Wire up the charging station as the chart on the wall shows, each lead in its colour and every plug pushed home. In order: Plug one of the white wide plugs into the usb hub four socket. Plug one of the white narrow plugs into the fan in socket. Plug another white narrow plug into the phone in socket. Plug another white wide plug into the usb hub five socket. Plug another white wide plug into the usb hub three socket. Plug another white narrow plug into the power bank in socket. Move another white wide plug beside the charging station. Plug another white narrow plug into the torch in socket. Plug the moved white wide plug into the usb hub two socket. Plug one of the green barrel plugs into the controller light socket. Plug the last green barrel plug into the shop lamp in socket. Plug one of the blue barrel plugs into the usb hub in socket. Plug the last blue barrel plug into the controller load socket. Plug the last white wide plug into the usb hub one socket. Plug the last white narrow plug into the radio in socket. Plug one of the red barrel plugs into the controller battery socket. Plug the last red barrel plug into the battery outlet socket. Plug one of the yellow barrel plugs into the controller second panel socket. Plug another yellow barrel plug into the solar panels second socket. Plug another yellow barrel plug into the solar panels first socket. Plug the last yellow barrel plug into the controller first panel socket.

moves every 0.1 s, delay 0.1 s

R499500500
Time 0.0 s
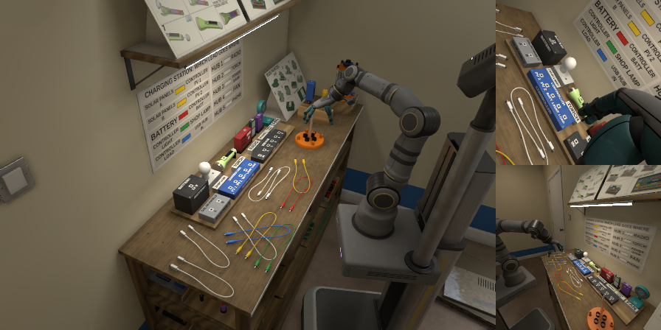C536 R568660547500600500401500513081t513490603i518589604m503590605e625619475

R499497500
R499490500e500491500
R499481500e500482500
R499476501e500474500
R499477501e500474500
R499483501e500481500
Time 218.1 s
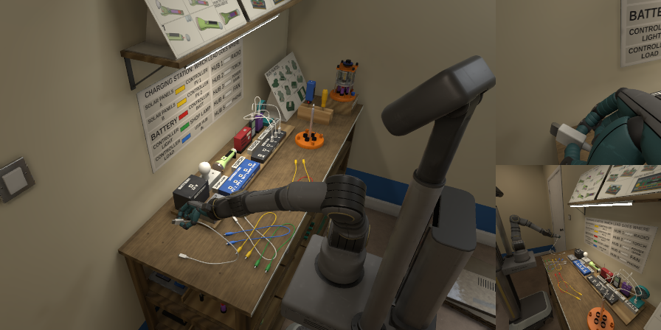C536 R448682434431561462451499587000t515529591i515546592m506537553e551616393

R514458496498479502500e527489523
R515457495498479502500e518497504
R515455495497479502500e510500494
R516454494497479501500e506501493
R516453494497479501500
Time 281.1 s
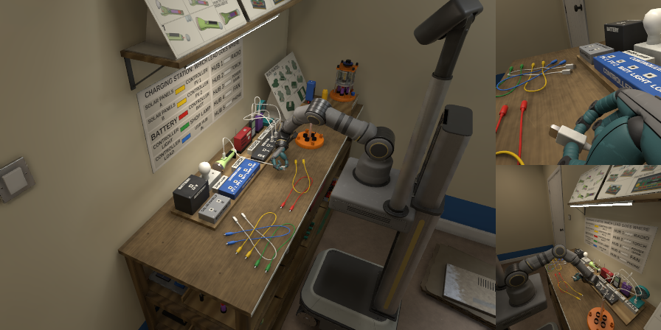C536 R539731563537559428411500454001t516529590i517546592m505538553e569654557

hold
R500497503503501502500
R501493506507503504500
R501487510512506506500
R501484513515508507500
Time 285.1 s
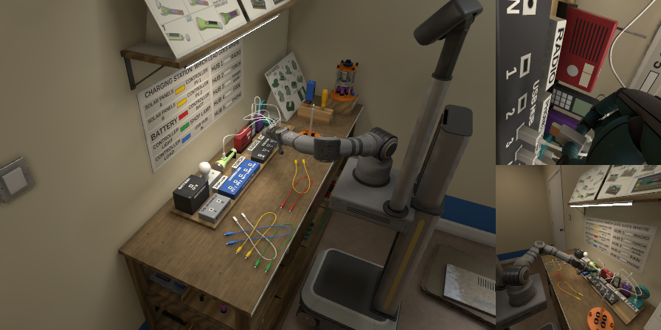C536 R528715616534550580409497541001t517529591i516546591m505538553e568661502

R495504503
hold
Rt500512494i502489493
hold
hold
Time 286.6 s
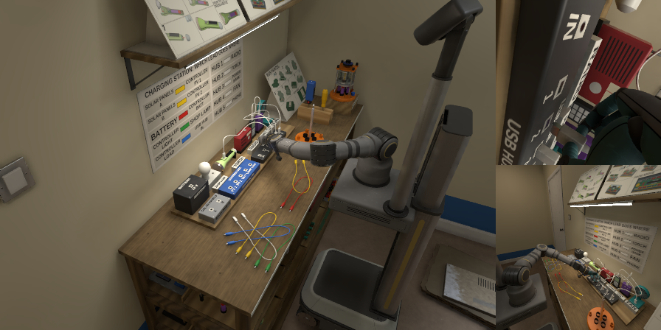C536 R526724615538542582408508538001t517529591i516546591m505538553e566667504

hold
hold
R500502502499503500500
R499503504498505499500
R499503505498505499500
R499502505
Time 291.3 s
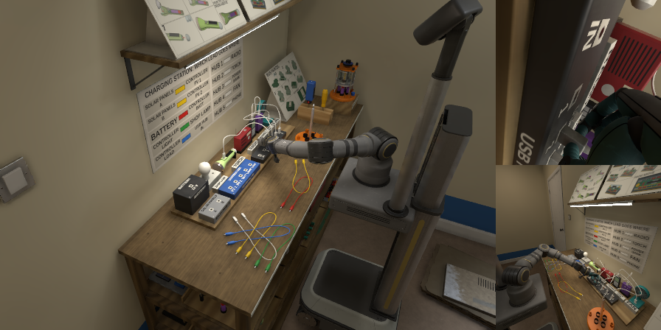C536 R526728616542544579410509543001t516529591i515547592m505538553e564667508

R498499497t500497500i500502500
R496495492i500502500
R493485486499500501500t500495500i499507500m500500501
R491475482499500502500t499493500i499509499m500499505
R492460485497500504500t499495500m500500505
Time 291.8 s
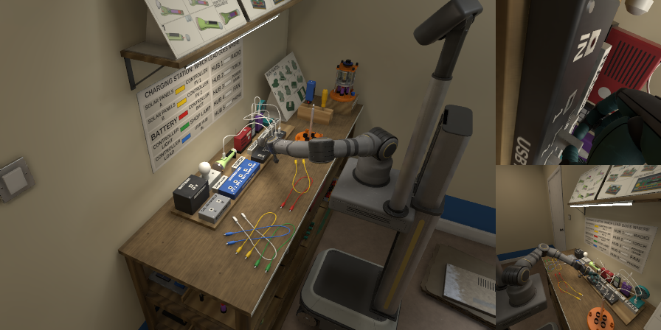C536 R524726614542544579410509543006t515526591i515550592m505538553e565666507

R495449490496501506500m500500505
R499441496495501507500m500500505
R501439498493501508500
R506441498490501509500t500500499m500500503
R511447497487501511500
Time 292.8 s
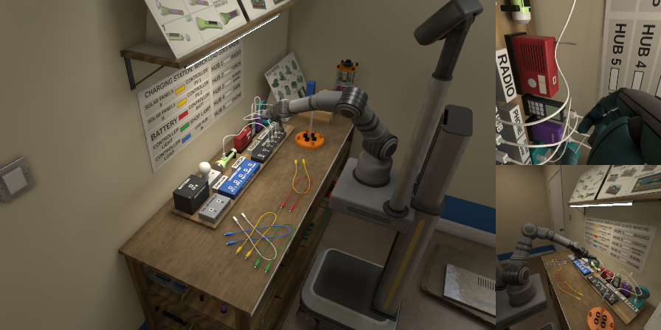C536 R528691606529573562410500543014t515521590i514558591m505537562e588622517

R521493491480501509500
R521493491480501509500
R521494491480500509500
R521493491480500509500
R521493491480500509500
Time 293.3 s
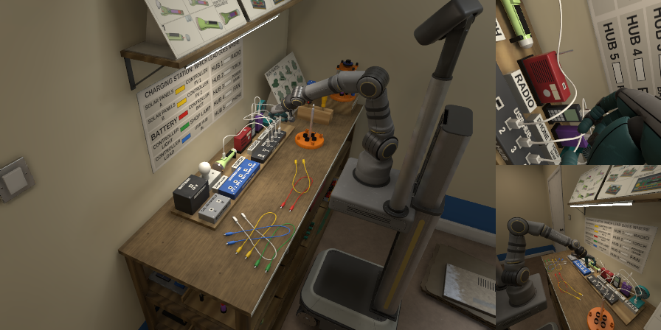C536 R536689601519590538410500543014t515521590i514558591m505537562e607611530

R521493491480500509500
R521493491480500509500
R520494491481500509500
R518494492482500508500
R515495493485500507500
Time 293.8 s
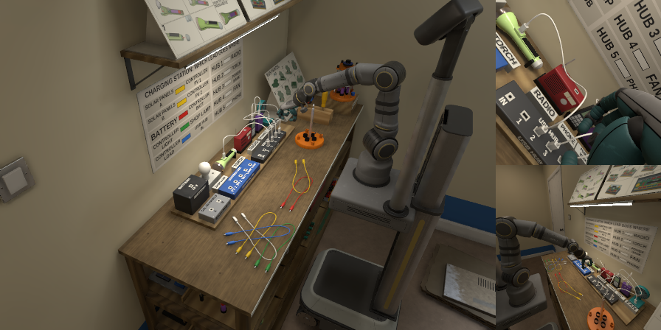C536 R545686597506599512410500543014t515521590i514558591m505537562e622609536

R512496495488500506500
R507497497492500504500
R504499499
hold
hold
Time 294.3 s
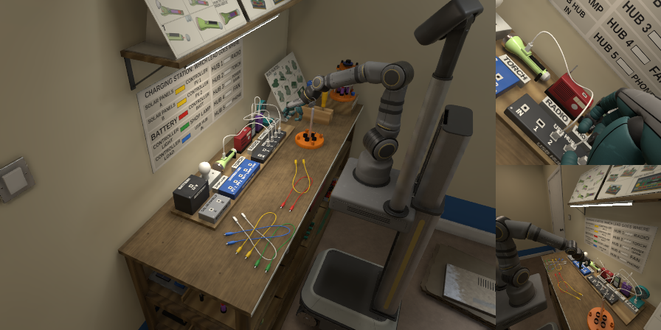C536 R549685594497600495410500543014t515521590i514558591m505537562e628609538

hold
hold
hold
R499500501
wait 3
R496499490499499499500
R492498478498497498500
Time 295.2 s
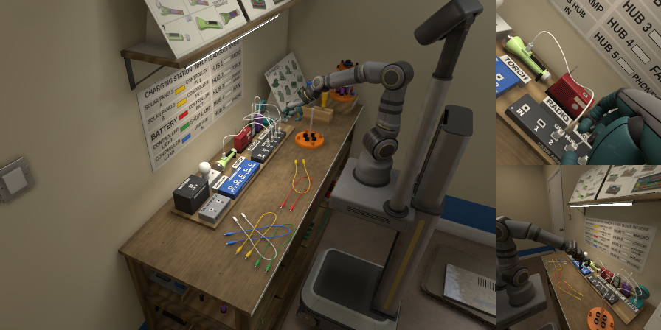C536 R549685594498600495410500543014t515521590i514558591m505537562e628609538

R486497463496494497500
R483496453494492497500
R480496446493491497500
R480495444493490496500
R479495443493490496500
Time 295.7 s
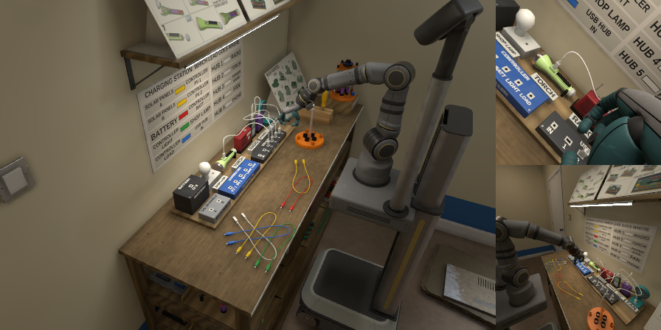C536 R543683576502599489406506535014t515521590i514558591m505537562e630609537

R479495443493490496500
R479495443493491496500
R480495443493491495500
R480494443493491495500
R480495443494491495500
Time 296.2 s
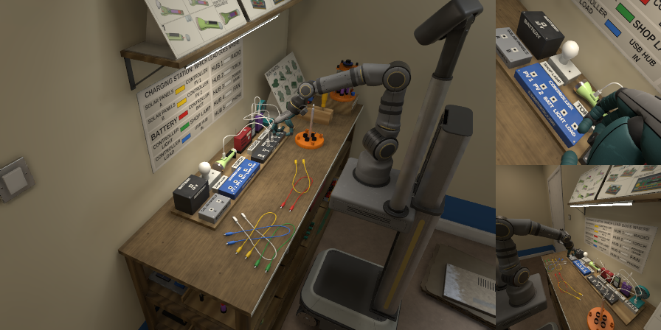C536 R534681552511597480403515521014t515521590i514558591m505537562e627609535

R479495443494491495500
R479495443494491495500
R479495443494491495500
R480495444494491495500
R482495449495492495500
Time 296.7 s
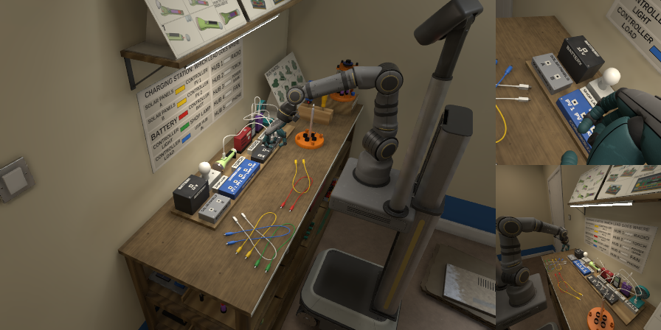C536 R526679528521594475403524506014t515521590i514558591m505537562e618609531

R484496455496493495500
R488497465496495496500
R491498474497496497500
R495498485
hold
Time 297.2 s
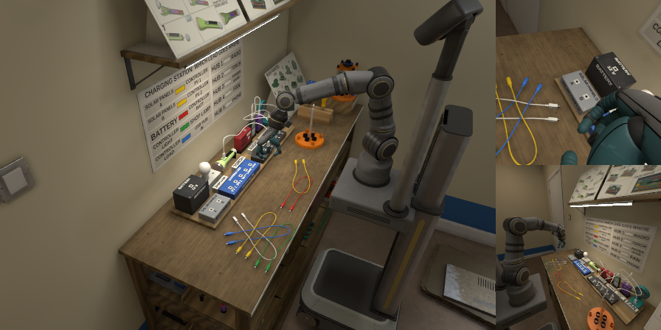C536 R520678511530591472405530496014t515521590i514558591m505537562e608611527

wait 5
R500499502
hold
hold
R500504493497504501500t500501500i500499500
R500509483495508503500
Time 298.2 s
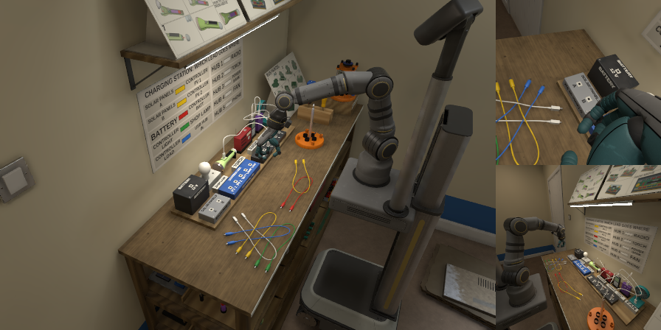C536 R520677510530591472405530496014t515521590i514558591m505537562e608611526

R500516470491513505500
R500520462489516507500
R500524457488519508500
R500525454487519509500
R500526454487519509500
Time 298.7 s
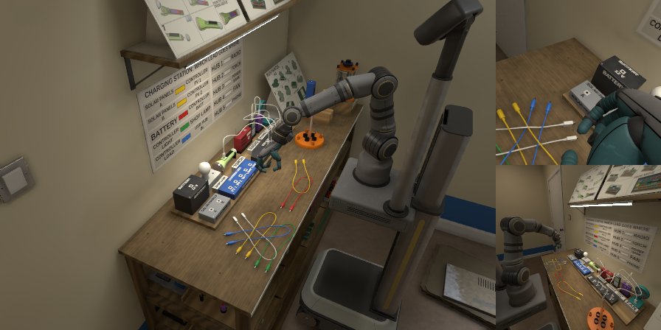C536 R519685495515588455403522512013t515522590i514557591m505537562e610610525

R501526454488519510500
R501527455488519511500
R501527454489519511500
R501529454489518512500e488509468
R500530453490518512500e485513462
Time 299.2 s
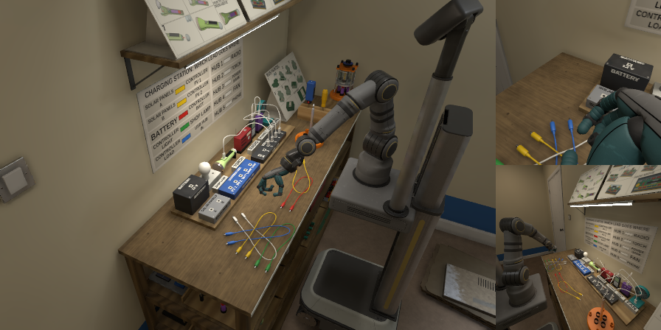C536 R518696475488579440407513535013t515522590i514557591m505537562e609611520

R500532454490518513500
R500535455491518513500
R501542459493516512500
R501549466494513511500
R500551479
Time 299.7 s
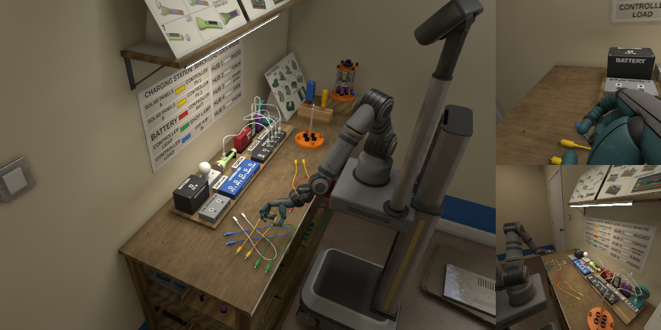C536 R517711456460567437417503556013t515522590i514557591m505537562e601619503

R500548490498504504500
R500539498
R500530501
R500518501
hold
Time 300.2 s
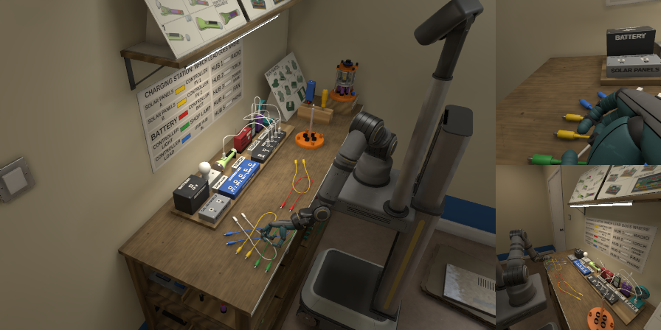C536 R517728451453563438420500561013t515522590i514557591m505537562e593633490

hold
hold
R493505494t500502500i500498500
R485511487500501500500i501497499e495518488
R476519478i500498500e491530483
R472524474500502500500t500503499i501497499
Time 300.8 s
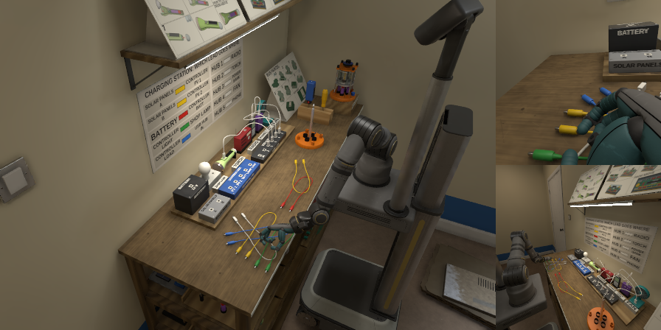C536 R515731450453563438421500561011t515523590i514556591m505537562e591637488

R476527477t500507497i501493497m500500497
R484526484t499500500i500499500m500499500
R492521493t500498501i499502501m500500501
R497514498
hold
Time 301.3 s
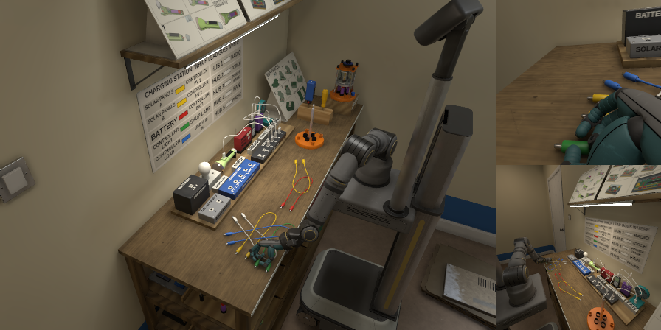C536 R506741441452563439422500562006t514526589i515552591m505536561e587651482

hold
hold
hold
R500505500499500500500t500505500i501495500
hold
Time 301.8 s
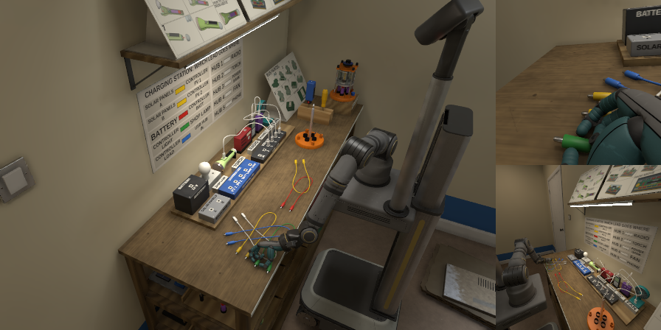C536 R506742441452563440422499562009t515524590i515555591m505536559e587651482

hold
Rt500498500i500495500
Rt500497500i500496500
Ri500495500
Rt500502499i500498499m500500503
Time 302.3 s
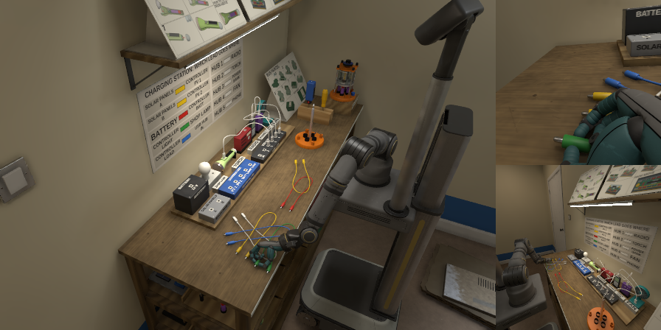C536 R506742441451563440422499562004t515526590i515548592m506536559e587652482

Rt501508497i502494496m500500501
Rt501513494i502490493m500501498
Rt501513494i502489493m500500498
Rm500500498
Rm500500498
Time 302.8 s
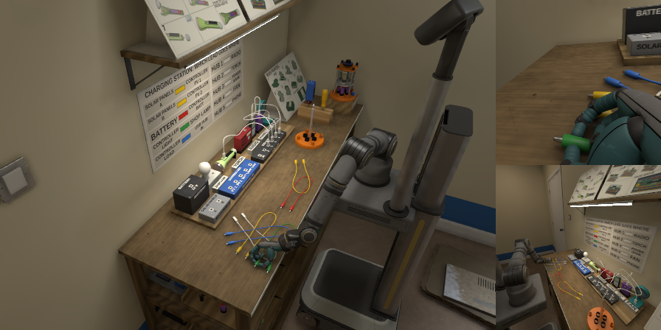C536 R506742441451563439422499562003t515527590i518546591m506537556e587652482

Rt501513494m500500498
Ri501489494m500500498
R502502500
R501499500
R501494500
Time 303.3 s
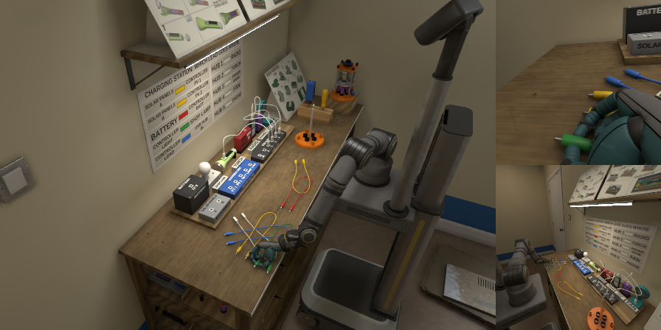C536 R505743441452563439422500562002t515528590i516546591m506538553e586652482

R501486500
R501475501t501511495i502490495
R500466501t501507497i501493497m500501499
R500464501t501506498i501494498
R500468501
